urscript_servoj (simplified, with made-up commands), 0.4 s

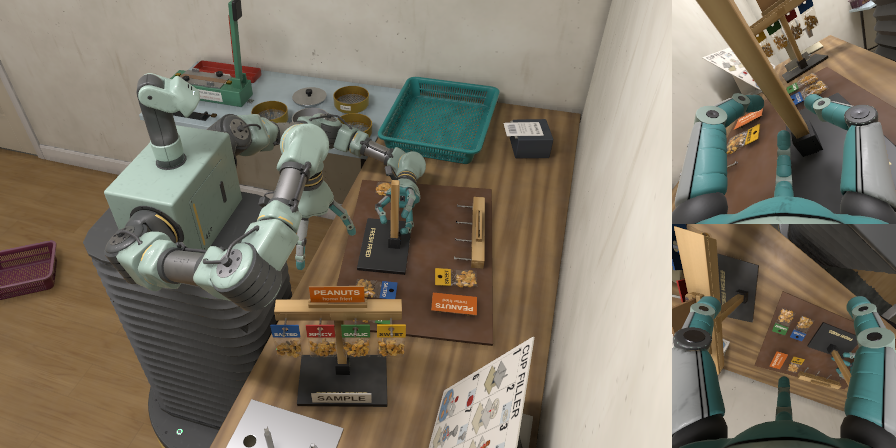R joints 111 21 -74 108 -112 133 135, 379 -55 1069, 0 0 -100, 0 100 0, 142, tips 0 -82 147, 71 41 147, -71 41 147. L joints 40 58 -51 74 -46 89 142, 486 264 858, 9 -100 -3, -100 -9 1, 53, tips 0 35 147, 29 -18 147, -29 -17 147. Torso joints 261. Base. Camera 758 -903 1950, -27 69 -68, 95 31 -5
right: servoj([1.9442, 0.3714, -1.2901, 1.8884, -1.9496, 2.3191, 2.3481])
right: rq_move(0)
right: set_thumb([0.000, -0.082, 0.147])
right: set_index([0.071, 0.041, 0.147])
right: set_middle([-0.071, 0.041, 0.147])
left: servoj([0.6992, 1.0190, -0.8922, 1.2984, -0.8098, 1.5593, 2.4843])
left: rq_move(161)
left: set_thumb([0.000, 0.035, 0.147])
left: set_index([0.029, -0.018, 0.147])
left: set_middle([-0.029, -0.017, 0.147])
set_torso([0.261])
set_base([0.000, 0.000, 0.0000])

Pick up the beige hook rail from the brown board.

left: servoj([0.7113, 1.0652, -0.8954, 1.2372, -0.8273, 1.6815, 2.4187])
left: rq_move(159)
left: set_index([0.030, -0.018, 0.147])
left: set_middle([-0.030, -0.017, 0.147])
